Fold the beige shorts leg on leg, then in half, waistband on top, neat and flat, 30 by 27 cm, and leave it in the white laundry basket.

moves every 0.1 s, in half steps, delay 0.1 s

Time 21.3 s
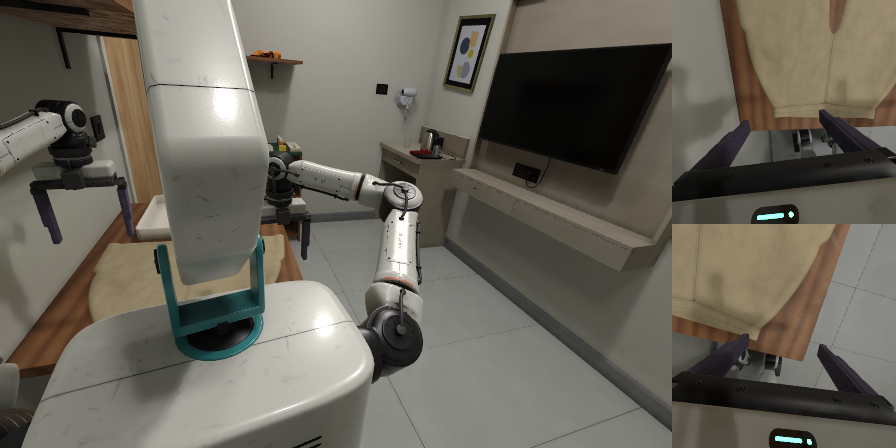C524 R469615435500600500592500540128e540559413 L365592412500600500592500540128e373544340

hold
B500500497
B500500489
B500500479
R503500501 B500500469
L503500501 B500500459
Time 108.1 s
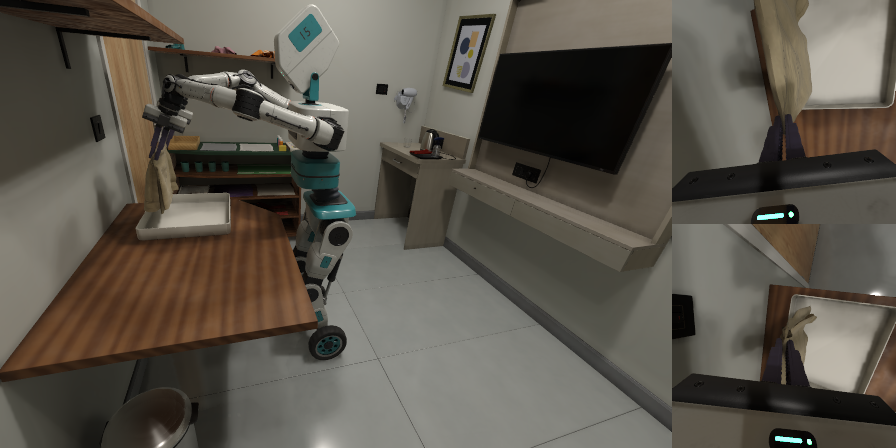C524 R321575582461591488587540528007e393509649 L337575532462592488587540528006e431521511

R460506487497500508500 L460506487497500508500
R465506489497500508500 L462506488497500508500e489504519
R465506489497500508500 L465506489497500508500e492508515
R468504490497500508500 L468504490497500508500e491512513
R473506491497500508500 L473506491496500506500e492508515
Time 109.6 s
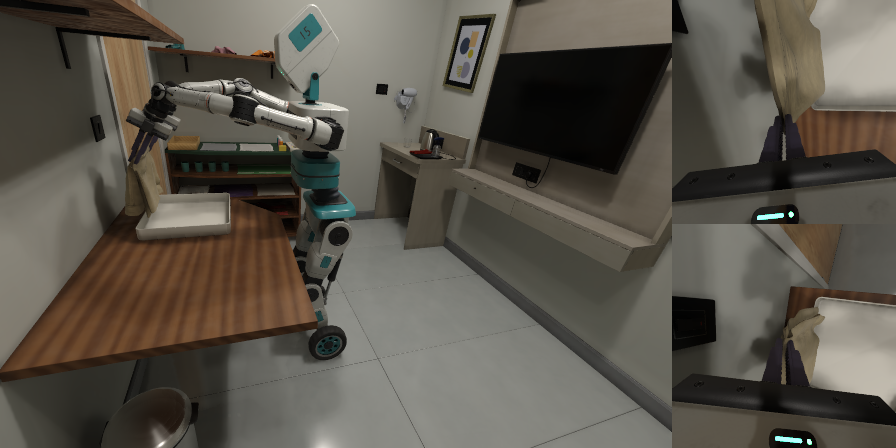C524 R306578577452587485583550526007e390517642 L322578527453587485583550526006e426526518

hold
hold
hold
hold
hold
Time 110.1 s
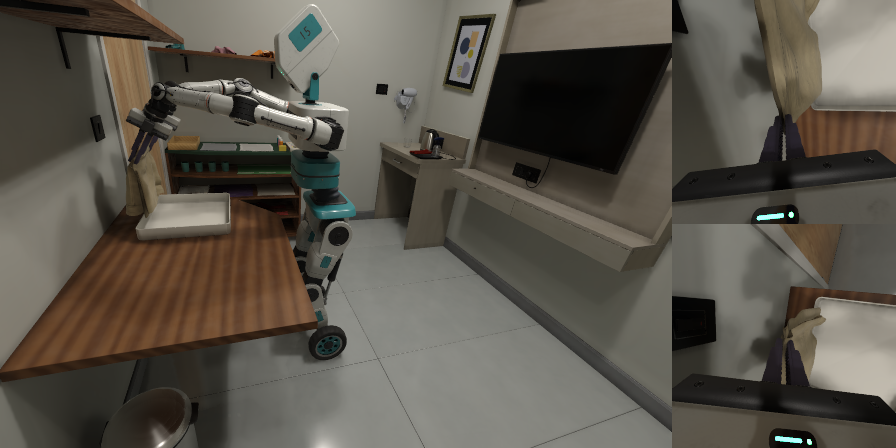C524 R306578577452587485583550526007e390517642 L322578527453587485583550526006e426526518

hold
hold
hold
hold
hold
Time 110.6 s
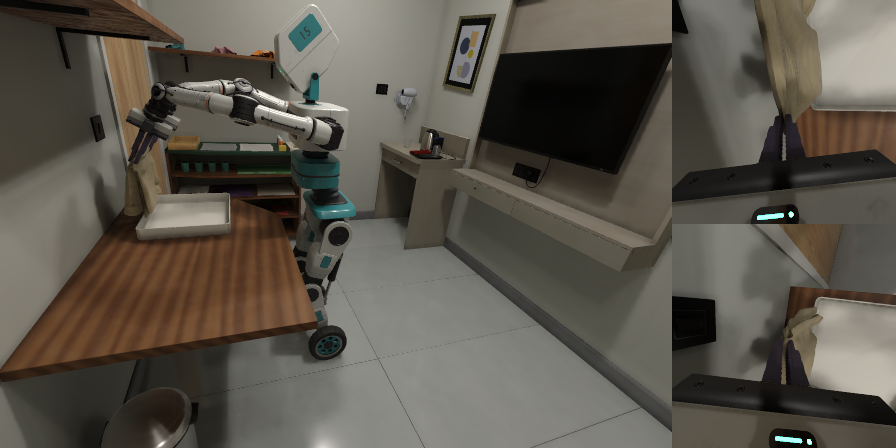C524 R306578577452587485583550526007e390517642 L322578527453587485583550526006e426526518

hold
hold
hold
hold
hold
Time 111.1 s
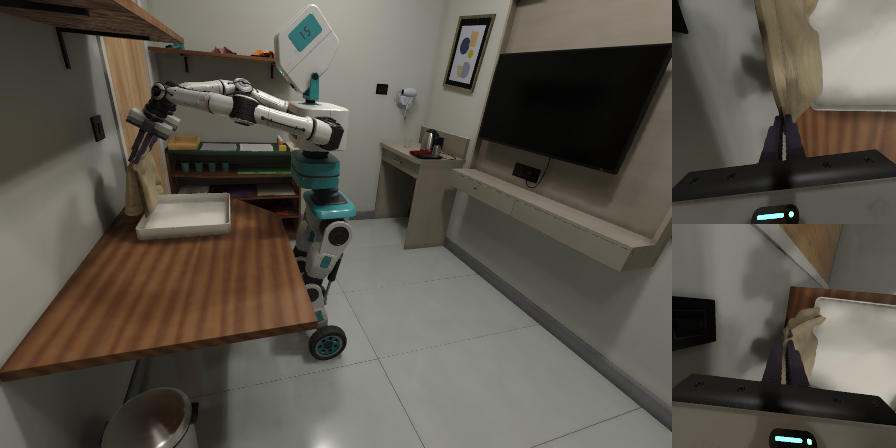C524 R306578577452587485583550526007e390517642 L322578527453587485583550526006e426526518

hold
hold
hold
hold
hold
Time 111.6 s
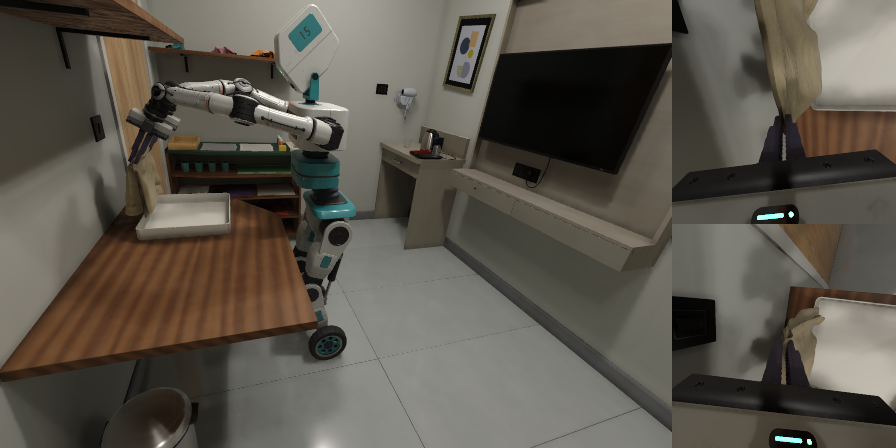C524 R306578577452587485583550526007e390517642 L322578527453587485583550526006e426526518

hold
hold
hold
hold
R490490498498500505500 L492492497498500505500
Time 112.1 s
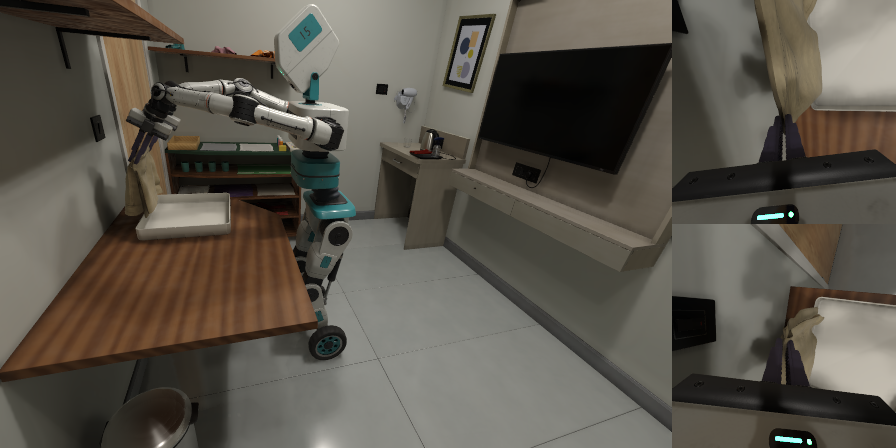C524 R306578577452587485583550526007e390517642 L322578527453587485583550526006e426526518

R481482494498500510500 L481484494497500511500
R476482492497500511500 L478482491497500511500
R476486492497500511500 L476484492497500511500
R471492492497500511500 L471492492495500512500
R468496490496500513500 L468496490496500513500
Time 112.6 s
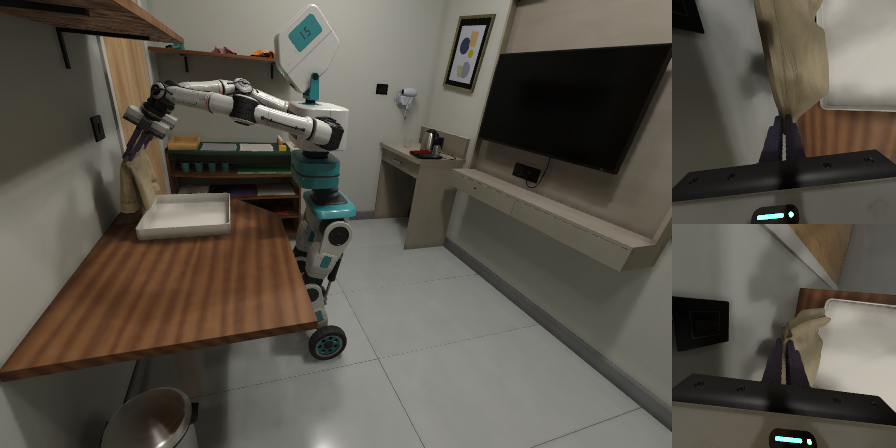C524 R301575576446583483579556525007e390518641 L317575526447583483579556525006e426526519

R464504487496500513500 L465504489496500513500
R467512488496500513500 L466512486496500513500
R477522494 L478522491496500509500
R490530498498500505500e492520506 L491530496498498505500
R500536500 L500538500
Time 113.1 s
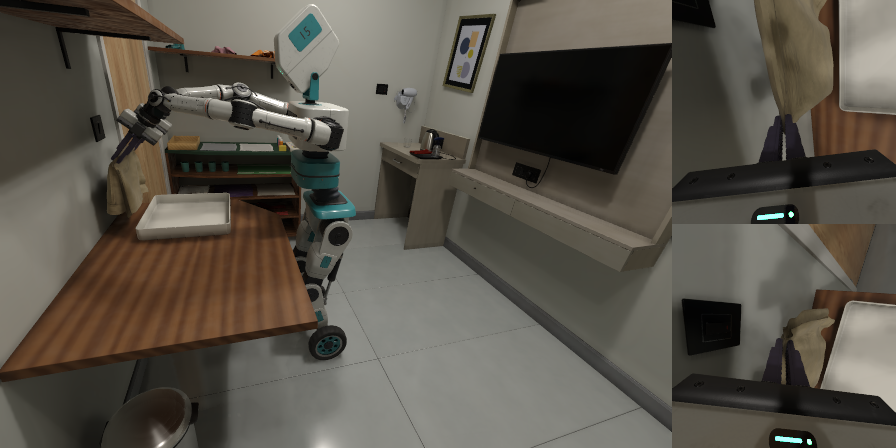C524 R293578573438576481573564523007e390523638 L309578523438576480573565523006e424530521

R505542502 L505542502
R514542506500500500500 L516542505500500500500e505502479
R528540511501500497500e489500528 L527540509501500497500
R533532512e492494533 L535534511
R538530512e493490530 L538530512
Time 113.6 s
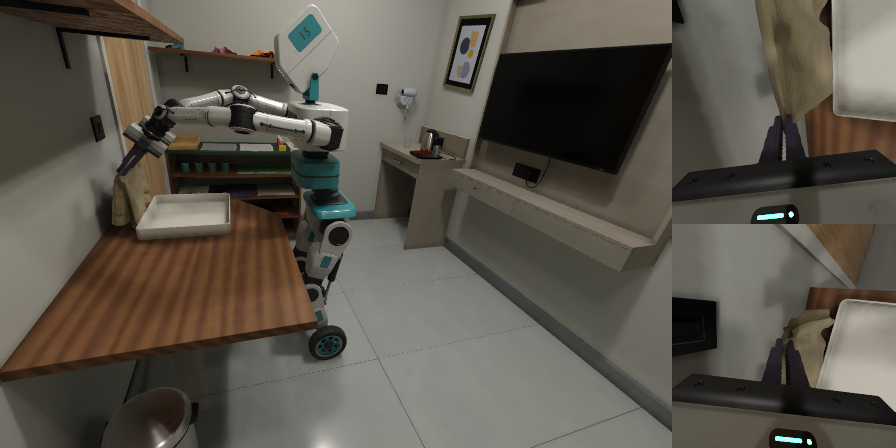C524 R296589574438576481573565523007e387525642 L312589524438576480572565523006e426533517

R541526515501500497500e496490536 L540526513501500497500
R544526516e496494536 L546526515
R544524516 L546526515
R546526515501500497500 L545524513501500497500
R546526515e497498529 L546524515
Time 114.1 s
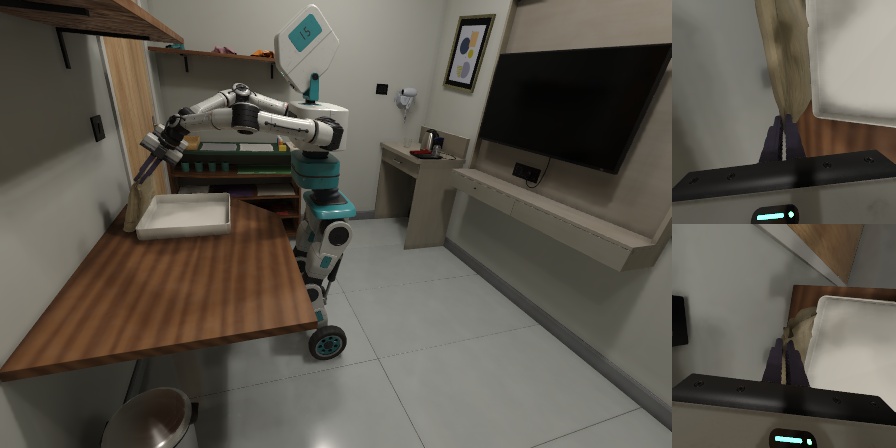C524 R307597578439577481574564523007e387522652 L324597528439577481573564524006e431531508

R547526517e494508532 L547526517
R547526517 L546528515
R546528515501500497500 L545528513501500497500
R544530516 L544530516
R544532516 L543532514
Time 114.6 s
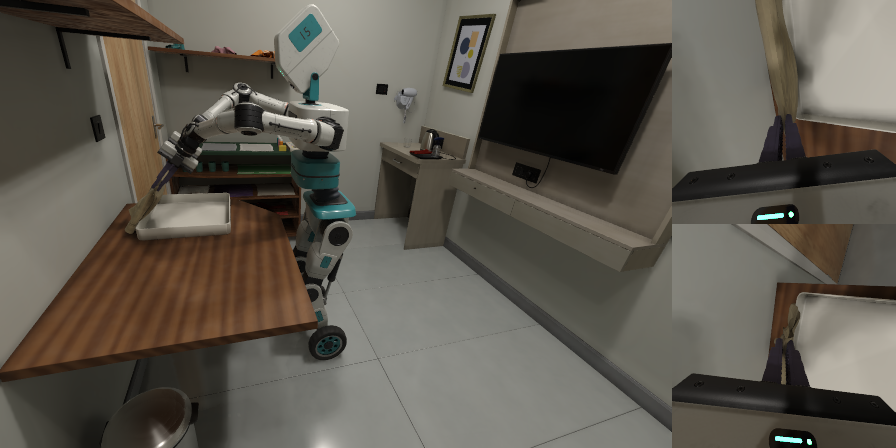C524 R320604582441578481575562524007e386522659 L336605532441578481574562524006e435531502

R541532515501500497500 L543534514499500498500
R541534515e496514513 L540534513501500497500
R541536515e493524517 L540534513
R540534513501500497500e493526517 L540534513
R538532512e496518509 L540534513499500498500
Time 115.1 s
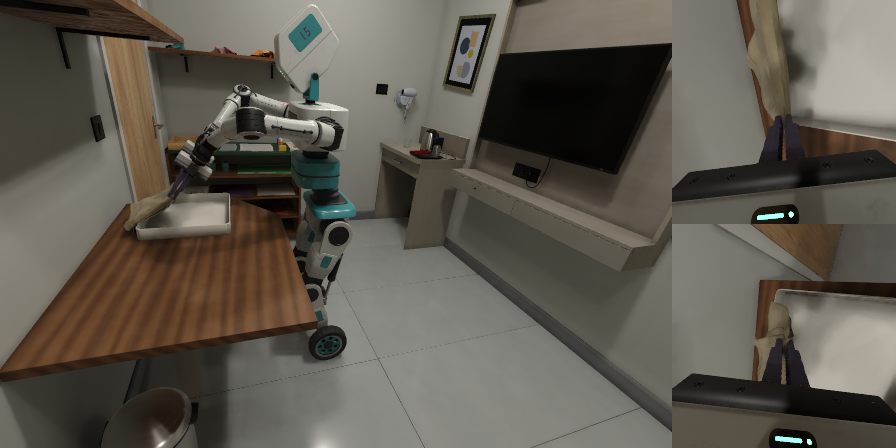C524 R332614586442579482575561524007e385525663 L348614535442579482575561524006e437533498

R538532512 L539534511
R539534514 L538532512501500497500e501508497
R536534513501500497500 L536534513e501508497
R533532512 L536532513
R535532511 L535534511499500498500
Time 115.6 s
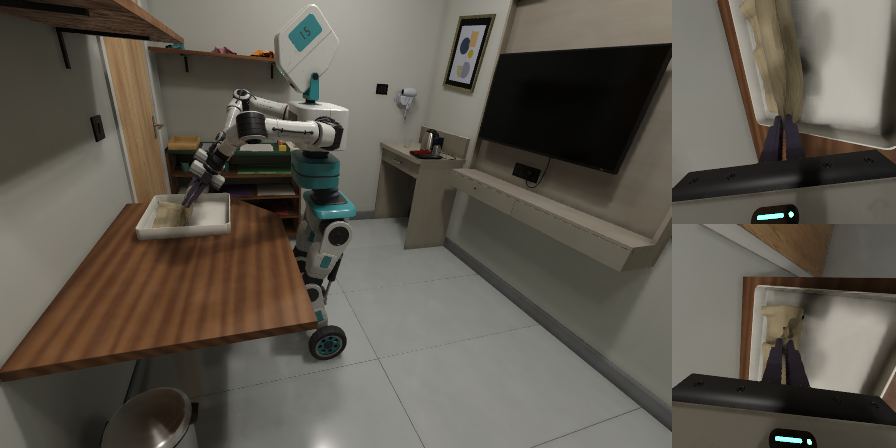C524 R342623589443580482577560524007e384530665 L358623539443580482576560524006e437536497

R535532511 L532532510
R533532512 L532530510
R530530511501500497500 L530530510501500497500
R530528510 L530530510
R527528509 L530530510
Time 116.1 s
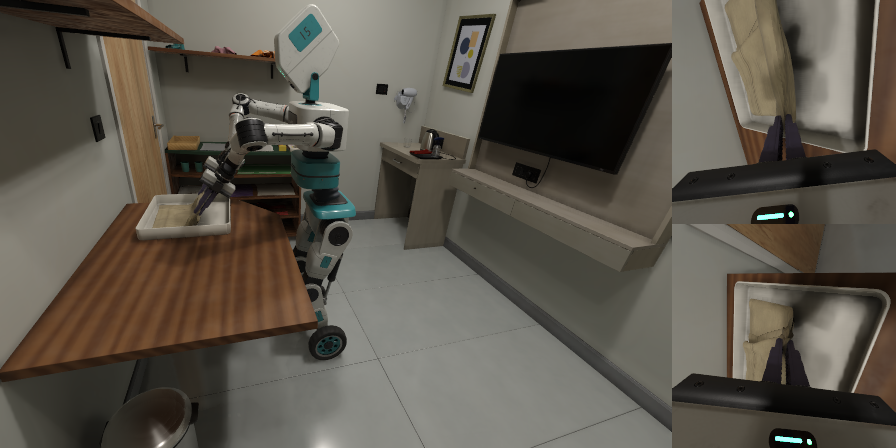C524 R352632592444581482577559525007e383535666 L368632542444581482577559524006e437541496

R527528509e498512492 L527528509
R527528509502500499500e498514492 L524526508501500497500
R525526510e498516496 L524526508
R524524508 L524524508
R524522508499500498500 L524522508
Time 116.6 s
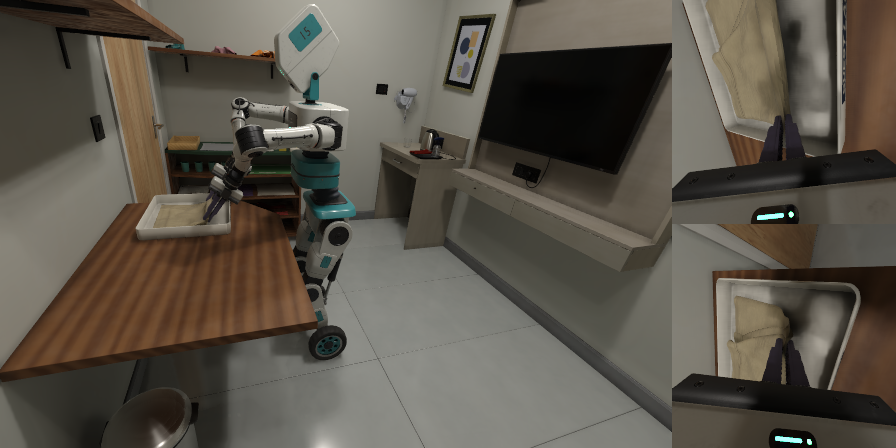C524 R359640595445582483578558525007e383540665 L375640544445582483578557525006e437547496

R522520507 L524522508
R520518508 L519518506e497510504
R512510505 L511510503e497504504
Le497500504
hold
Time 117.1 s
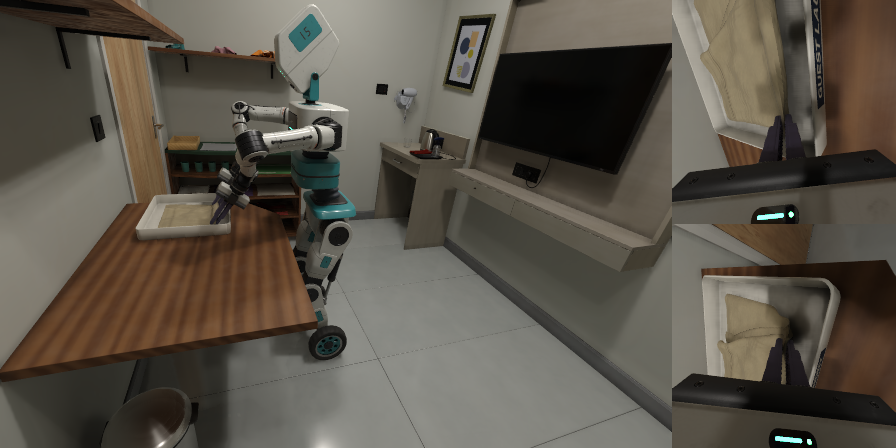C524 R364645596445582482578557525007e383544665 L380645546445582483578558524006e437550497

R500500500
R500500500500500500511 L500500500500500500512
hold
R497500499500500500521 L499500498500500500522
R497498499 L496498497
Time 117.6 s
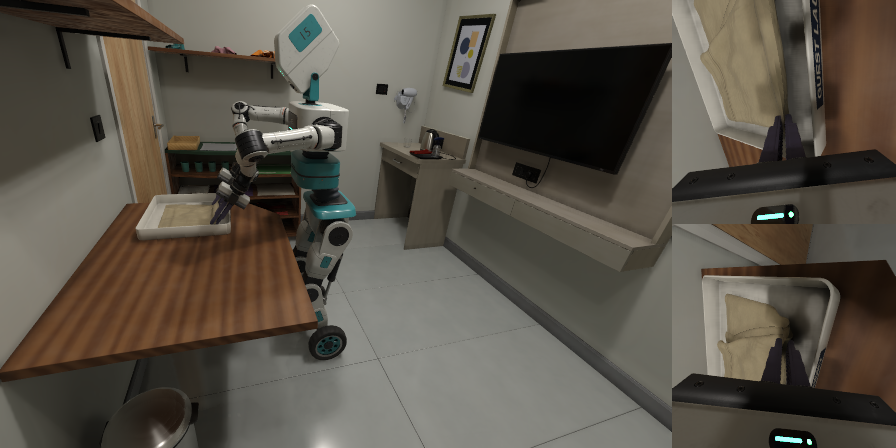C524 R364645596445582482578557525018e383544665 L380645546445582483578558524011e437550497

R496496497
hold
R500498500 L500498500
R505492502 L504492503
R511484503 L511484503
